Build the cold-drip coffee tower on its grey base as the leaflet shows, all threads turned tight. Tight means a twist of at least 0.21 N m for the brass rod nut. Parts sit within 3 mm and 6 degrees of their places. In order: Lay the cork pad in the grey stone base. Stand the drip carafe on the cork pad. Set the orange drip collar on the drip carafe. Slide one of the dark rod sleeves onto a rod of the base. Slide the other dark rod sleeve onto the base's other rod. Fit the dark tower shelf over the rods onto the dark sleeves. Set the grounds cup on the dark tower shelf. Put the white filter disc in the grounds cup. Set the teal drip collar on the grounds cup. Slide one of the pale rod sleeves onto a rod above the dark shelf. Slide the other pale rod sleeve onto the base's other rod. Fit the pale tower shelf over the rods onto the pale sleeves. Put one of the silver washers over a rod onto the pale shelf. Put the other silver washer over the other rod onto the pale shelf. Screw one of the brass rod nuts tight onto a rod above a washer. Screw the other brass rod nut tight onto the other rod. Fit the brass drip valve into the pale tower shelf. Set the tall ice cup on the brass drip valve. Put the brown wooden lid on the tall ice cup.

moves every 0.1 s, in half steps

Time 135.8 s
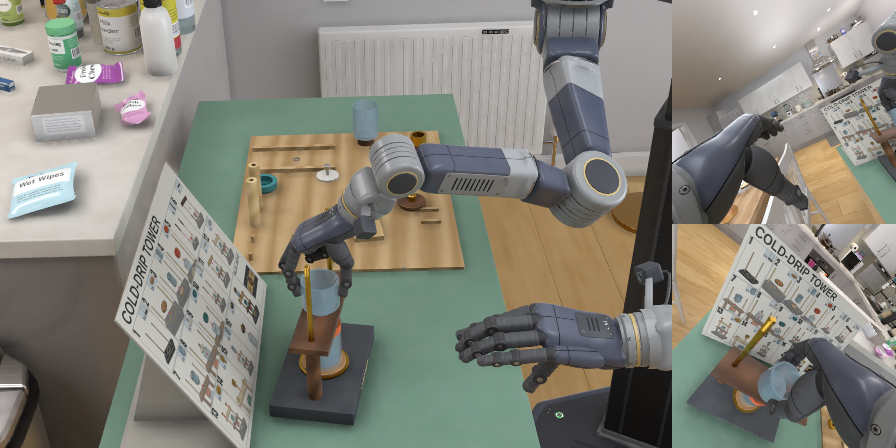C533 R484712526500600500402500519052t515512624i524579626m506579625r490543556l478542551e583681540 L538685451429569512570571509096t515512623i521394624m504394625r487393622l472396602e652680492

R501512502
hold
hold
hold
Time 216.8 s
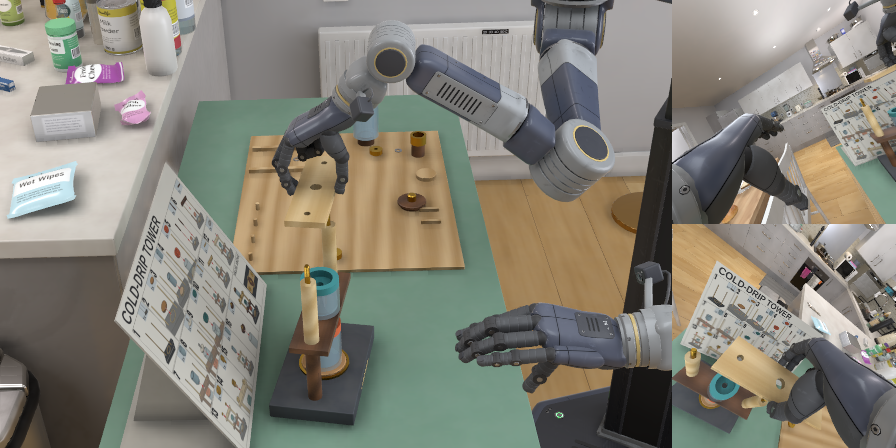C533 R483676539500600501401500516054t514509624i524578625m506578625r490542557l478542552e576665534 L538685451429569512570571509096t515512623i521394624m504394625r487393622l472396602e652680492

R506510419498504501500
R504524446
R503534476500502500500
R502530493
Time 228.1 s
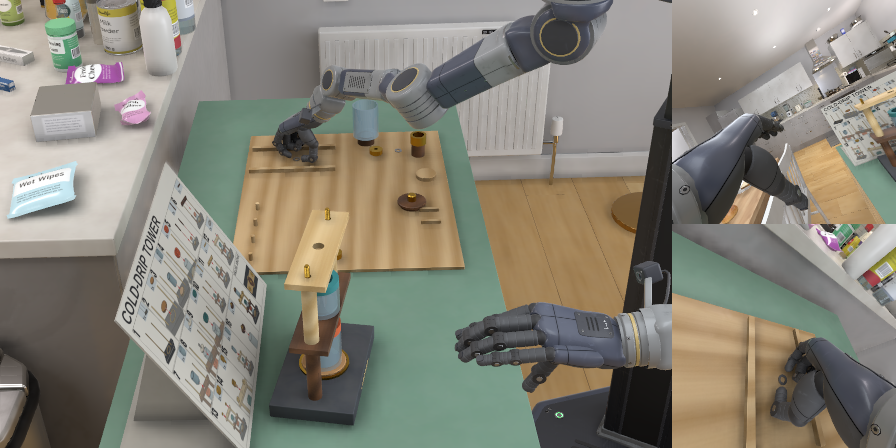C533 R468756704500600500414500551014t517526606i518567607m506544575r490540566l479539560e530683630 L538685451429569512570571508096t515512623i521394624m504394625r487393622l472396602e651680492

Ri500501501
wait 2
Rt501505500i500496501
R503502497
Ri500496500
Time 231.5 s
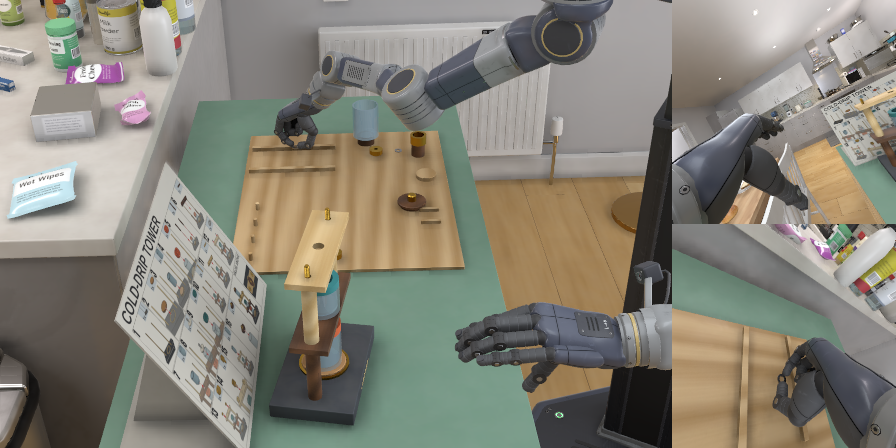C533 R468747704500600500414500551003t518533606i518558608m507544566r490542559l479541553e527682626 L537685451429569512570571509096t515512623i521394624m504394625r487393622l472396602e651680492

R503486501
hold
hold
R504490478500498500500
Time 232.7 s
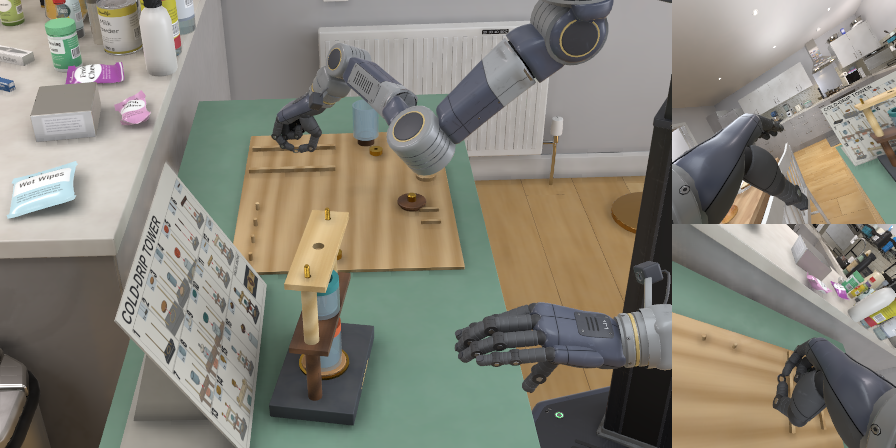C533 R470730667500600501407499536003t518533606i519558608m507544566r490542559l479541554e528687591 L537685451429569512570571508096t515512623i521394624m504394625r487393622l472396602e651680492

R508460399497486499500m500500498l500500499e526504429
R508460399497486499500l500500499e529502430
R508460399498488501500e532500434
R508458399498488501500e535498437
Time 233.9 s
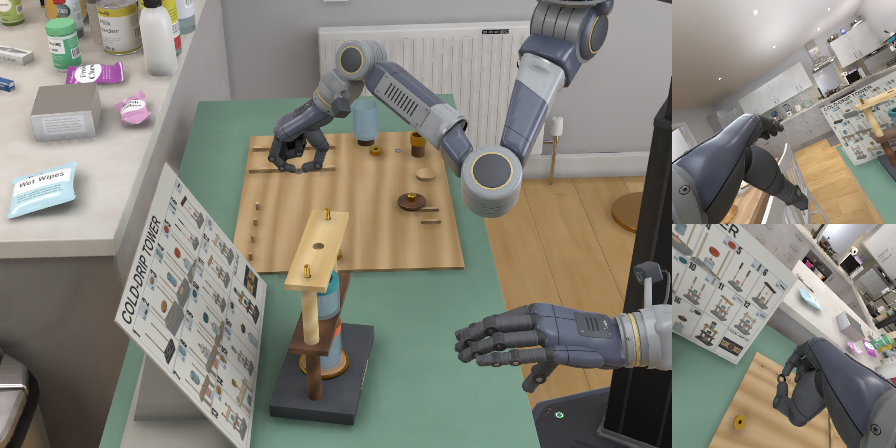C533 R474704599500600500400500507003t518533606i518558608m507544565r490542558l478541553e552684553 L537685451429569512570571508096t515512623i521394624m504394625r487393622l472396602e652680492

R508460399500486500500e537484465
R508460399498486501500t500503499r500500499e534482468
R508460399497486499500t500504498e531480472
R508462399499484498500e529480472
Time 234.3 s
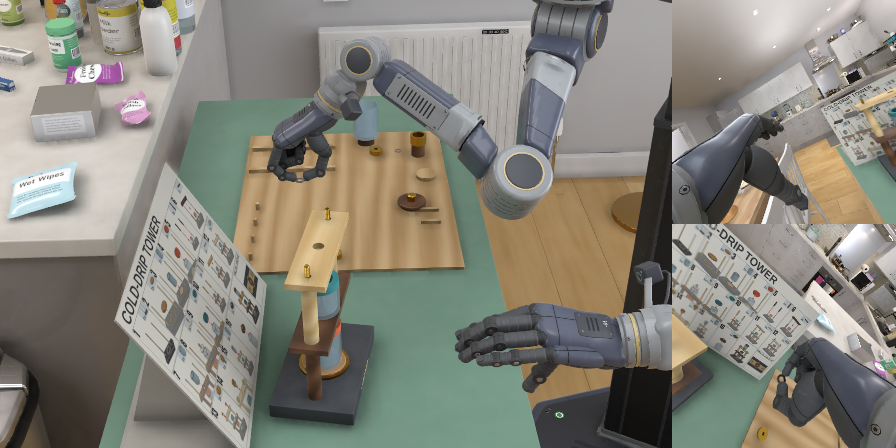C533 R476696577500600500400500496003t518533607i519558608m507544565r490542558l478541552e560680546 L537685451429569512570571508096t515512623i521394624m504394625r487393622l472396602e652680492

R509462401500484500500t500503498i500497498m500500501r500500501e528478475
R508464399498484501500l500500501e526478477
R508466397498484501500m500500502r500499502e523478480
R508468399500486500500t500502499l501500502e521478481
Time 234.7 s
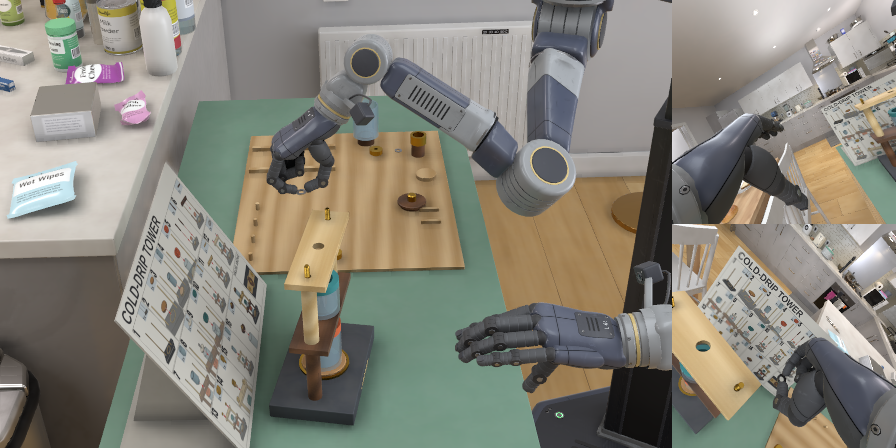C533 R477688554500600500401500484003t518533606i518558608m507544566r490542559l478541553e565675541 L538685451429569512570571509096t515512623i521394624m504394625r487393622l472396602e652680492

R508470397500490500500m500500502
R508474397500490500500
R508476397498490501500
R509480395498488501500
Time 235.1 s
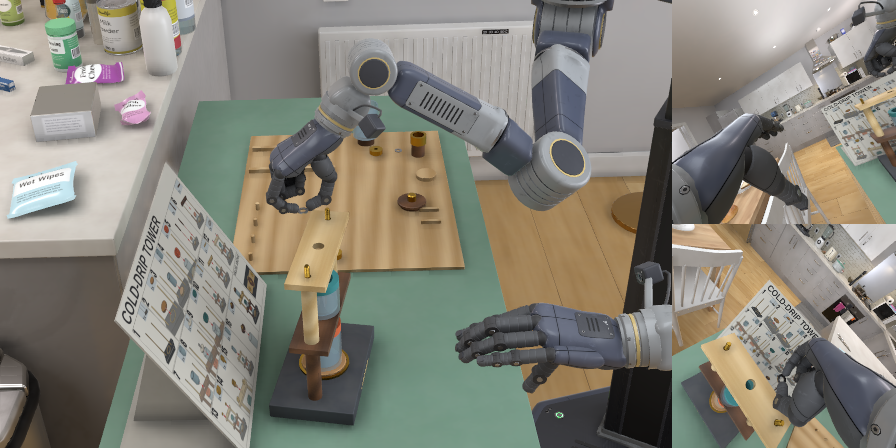C533 R478682531500600500403500476003t518533607i518558608m507544567r490541560l479541554e569671538 L538685451429569512570571509096t515512623i521394624m504394625r487393622l472396602e652680492

R510488396500486500500
R508500410498488501500e508482491
R505516429498492501500
R504528459498494501500
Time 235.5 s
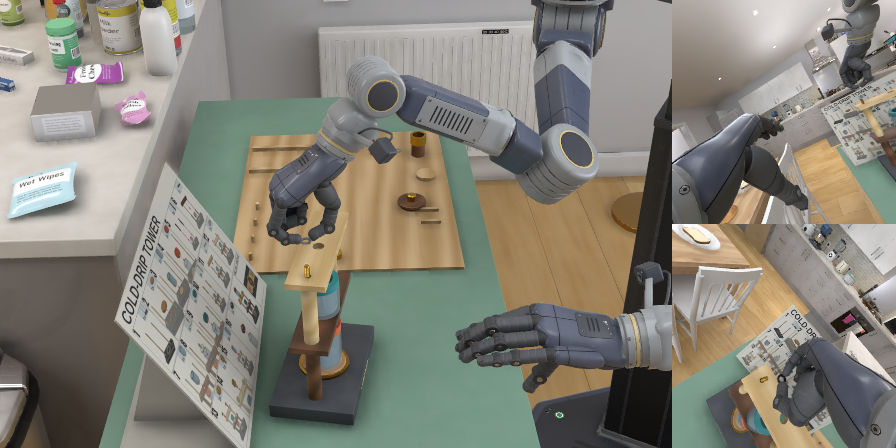C533 R480683510500600500405500468003t518533607i518558608m507544567r490541560l479541554e570667536 L538685451429569512570571509096t515512623i521394624m504394625r487393622l472396602e652680492

R502536487
R502524499
hold
Rr500500501
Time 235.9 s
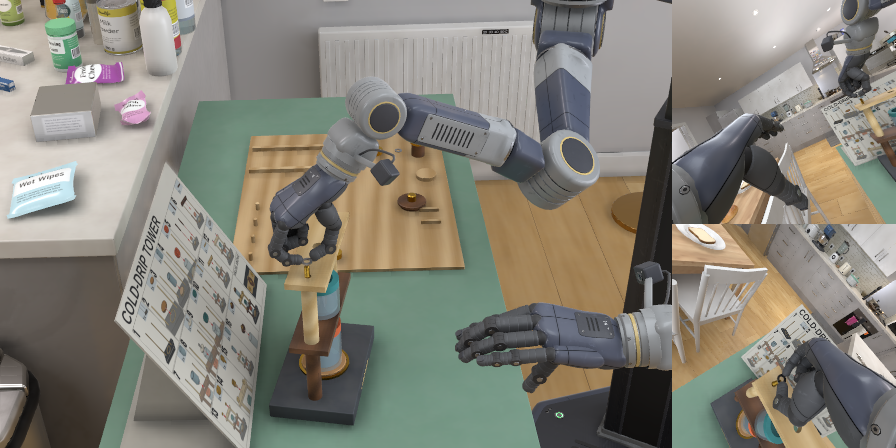C533 R480688508500600499406500467003t518533607i518558608m507544567r490541560l479541554e571670537 L538685451429569512570571508096t515512623i521394624m504394625r487393622l472396602e652680492

hold
hold
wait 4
R501502504504500501500
R502506506506500498500
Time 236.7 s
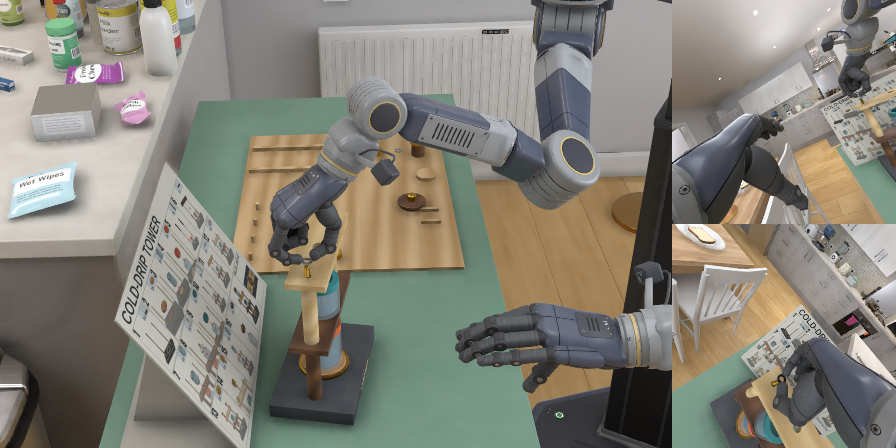C533 R480688509500600501406500467003t518533607i518558608m507544567r490541561l479541555e571670537 L538685451429569512570571509096t515512623i521394624m504394625r487393622l472396602e652680492

R502508506
R501506504
R501506502
R501506502
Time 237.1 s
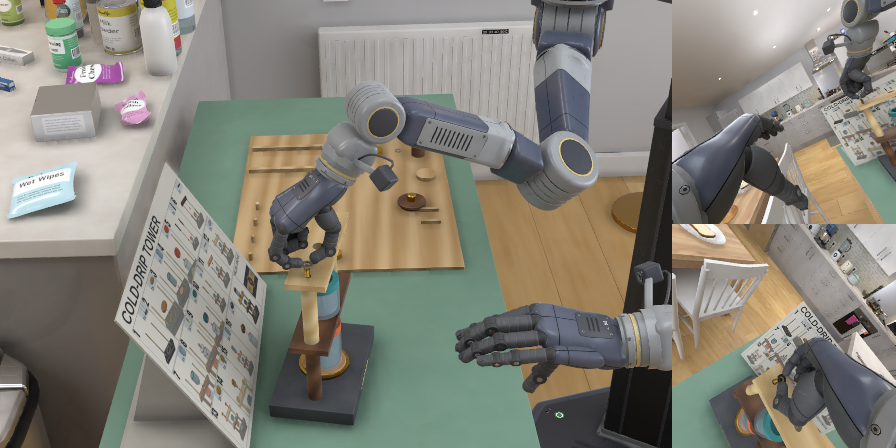C533 R480690509501600502406502467003t518533607i518558608m507544567r490541561l479541555e571671537 L538685451429569512570571509096t515512623i521394624m504394625r487393622l472396602e652680492

R503504501
hold
hold
hold
hold
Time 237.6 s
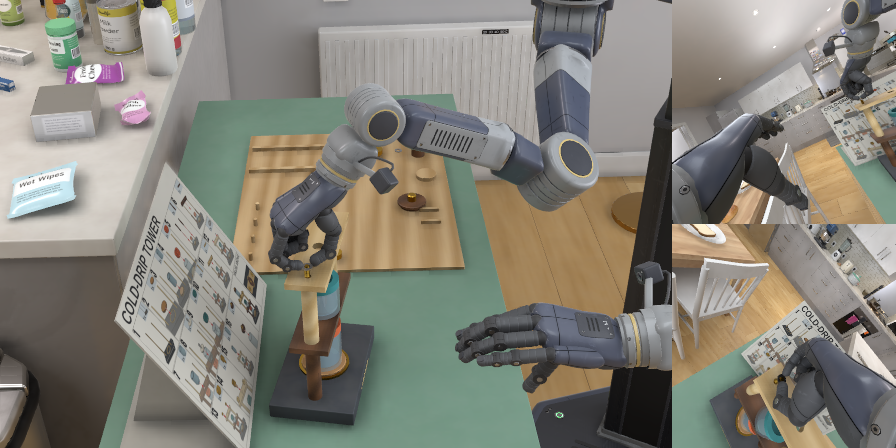C533 R480691509501600502406502467003t518533607i518558608m507544567r490541561l479541555e571671537 L538685451429569512570571509096t515512623i521394624m504394625r487393622l472396602e652680492

R501508502
R501514502
R503514503
R503510501
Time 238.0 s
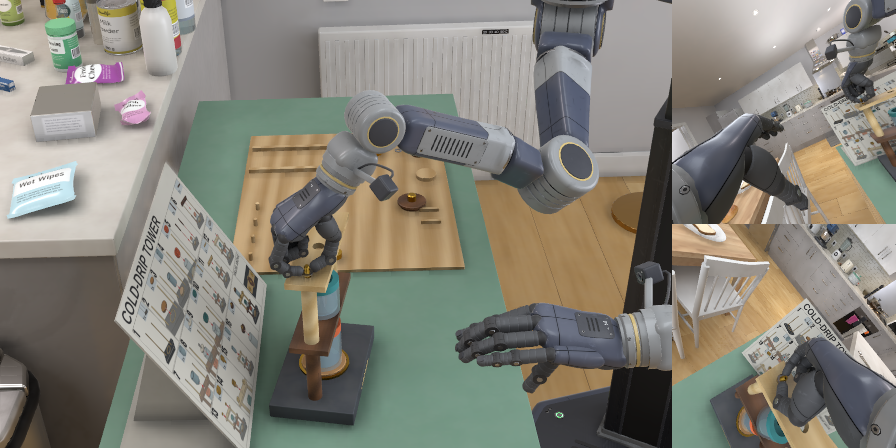C533 R480693509501600502406502467003t518533607i518558608m507544567r490541561l479541555e571673538 L538685451429569512570571509096t515512623i521394624m504394625r487393622l472396602e652680492

R503506501
hold
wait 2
Rt500501499i500499499
Rt500499500i500499500
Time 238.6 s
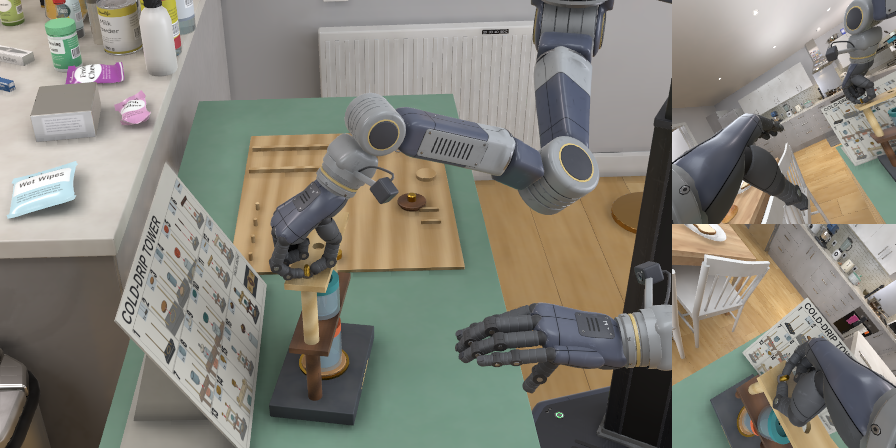C533 R480694509501600502406502467003t518533607i518558608m507544567r490541561l479541555e572673538 L538685451429569512570571509096t515512623i521394624m504394625r487393622l472396602e652680492

Rt500498500i500502500
Rt500497500i500503500
Rt500495500i499506500m500500501
Rt500494501i499508500m500499503r500500502l500499502
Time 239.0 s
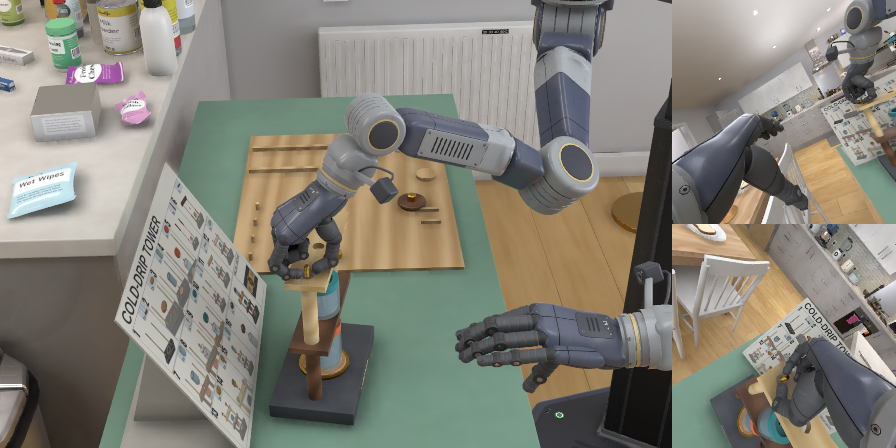C533 R480694509501600502406502467008t517530606i518561608m507544568r490541561l479541555e572673538 L538685451429569512570571509096t515512623i521394624m504394625r487393622l472396602e652680492

Rt500496500m500499505l500498503
Rm500500505r500500502
Rr500500502l500499502
Rr500500502l500500502
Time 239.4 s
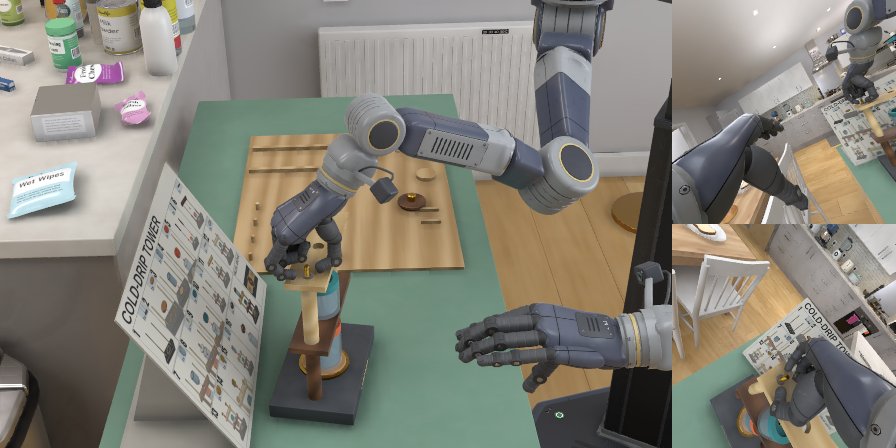C533 R480694509501600502406502467015t518526606i517568608m507544573r490541563l478539558e572673538 L538685451429569512570571509096t515512623i521394624m504394625r487393622l472396602e652680492

R501486502r500500502
R501468502
R504452511501502502500m500500501r500499501
R508442527501506502500r500499501
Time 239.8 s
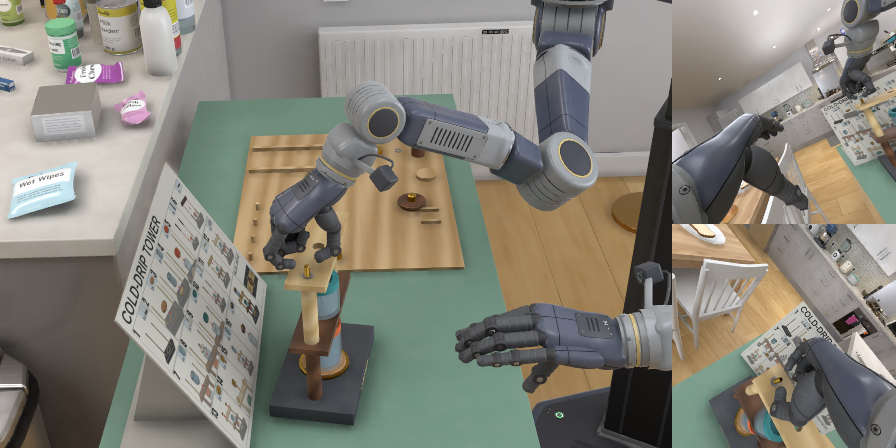C533 R480688510500600502405501468015t518526606i517568608m507544574r490541565l478539559e571670537 L538685451429569512570571509096t515512623i521394624m504394625r487393622l472396602e652680492

R515450554500512500500e506482492
R522470583500518500500
R526490603499520498500
R526502609499520498500
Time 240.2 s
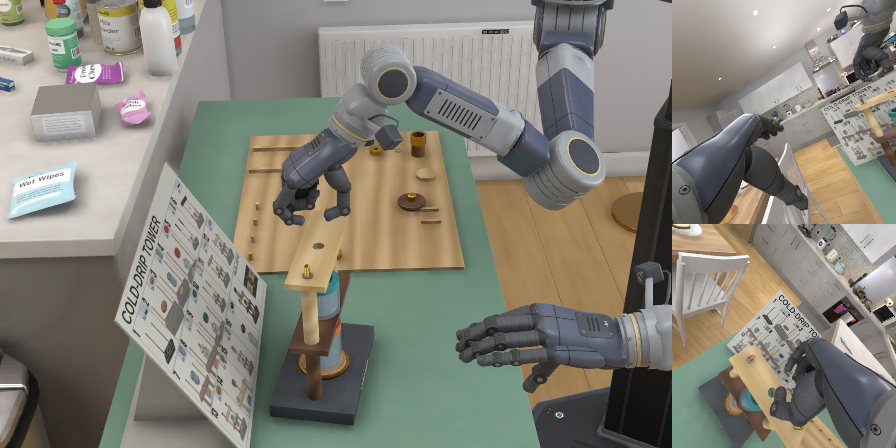C533 R484681526500600502402501479015t518526606i517568608m507544574r490540566l478539559e573671537 L538685451429569512570571509096t515512623i521394624m504394625r487393622l472396602e652680492

R526508609500518500500e511524509
R525514607502516499500e507524510
R525518607502518499500e504526511
R525520607502526499500
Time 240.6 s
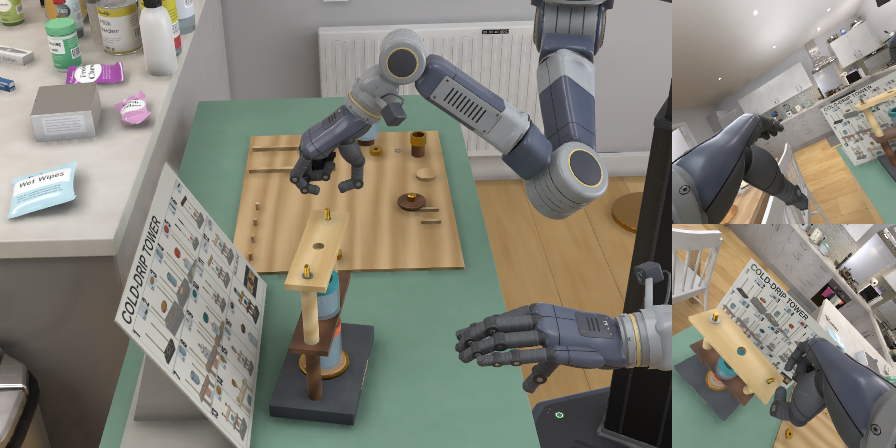C533 R489684549500600501400501493015t518526606i517568608m507544574r490540566l478539559e575677539 L538685451429569513570571509096t515512623i521394624m504394625r487393622l472396602e652680492

R525522607500530500500
R525522607500530500500
R524524605500528500500
R524524604500526500500e492520515
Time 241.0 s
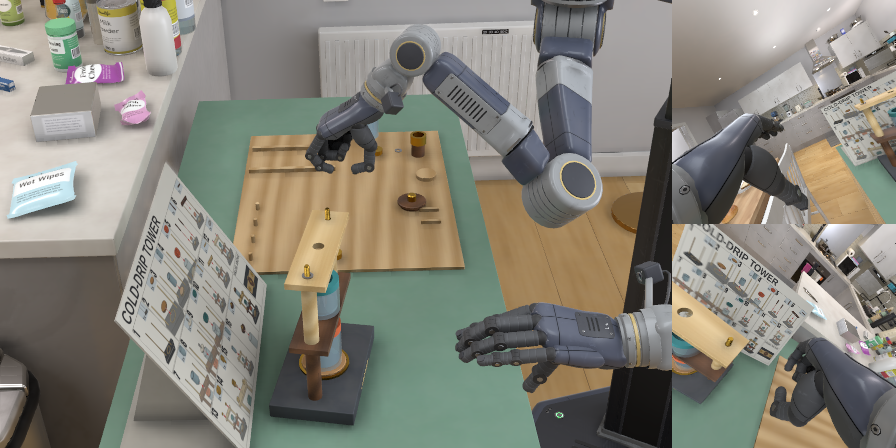C533 R494689572500600501401500515015t518526606i517568608m507544574r490540566l478539559e575683543 L538685451429569512570571508096t515512623i521394624m504394625r487393622l472396602e652680492

R524526605502524499500e488516514
R526526605502524499500
R526526605500524500500
R524526604500524500500
